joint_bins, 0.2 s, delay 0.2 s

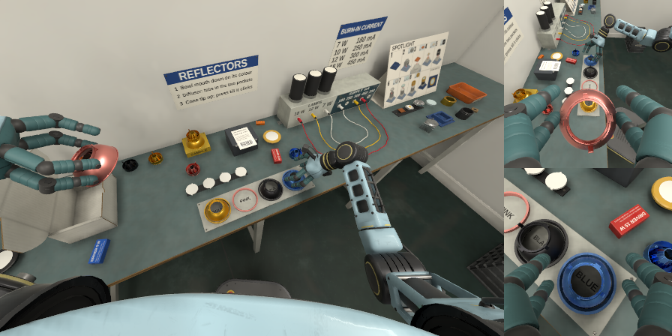R joints 18 12 -8 84 46 -82 31, 537 -134 864, 24 55 -80, 92 -39 0, 87, tips 19 -52 131, 19 52 131, -19 52 131, -19 -52 131. L joints -18 49 65 135 121 -99 64, 308 296 1212, 40 -70 -59, -87 -50 0, 64, tips 19 40 131, 19 -40 131, -19 -41 131, -19 41 131. Torso joints 766. Base. Camera 124 6 1456, 58 4 -82, 7 -100 0

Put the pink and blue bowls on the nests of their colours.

127 131 132 142 118 119 152 172 128 129 128 128 127 128 128 127 128 128 129 128 126 128 93 131 108 158 118 147 128 128 128 128 128 128 128 128 128 128 128 128 128 128 128 128
